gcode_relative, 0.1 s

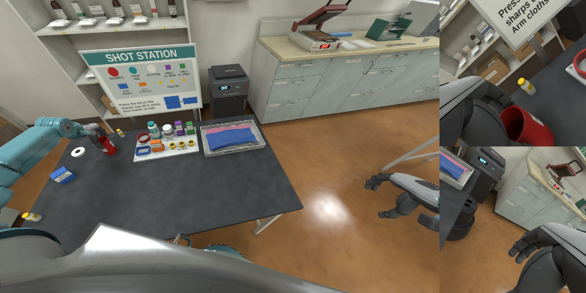R 357 -377 203, 0 0 -100, 100 -1 0, 62, tips 15 8 124, 21 86 125, 4 85 125. L 449 663 75, 0 0 -100, -87 -49 0, 47, tips 15 -15 124, 22 -77 125, 4 -77 125. Base. Camera 125 17 610, 61 14 -78, 22 -98 0

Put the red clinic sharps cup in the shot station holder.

T1 G91 G1 X0.0 Y0.0 Z0.0 A0.0 B0.0 C0.0 S62.7
T2 G91 G1 X0.0 Y0.0 Z2.0 A0.0 B0.0 C0.0 S32.4
